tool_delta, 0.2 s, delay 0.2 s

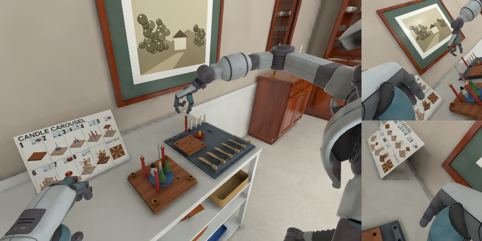R 6 448 959, -3 100 0, -99 -3 16, 19, tips 21 31 153, 23 86 154, 9 54 93. L -234 368 244, -7 86 51, 9 51 -85, 62, tips 22 -17 153, 30 -99 154, 6 -99 154. Camera 664, -1 47 88, 100 2 0

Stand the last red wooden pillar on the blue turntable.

R432492518500500500501t500500500i499500500m500500500 L500501501500500500501t500500500i500500500m500500500
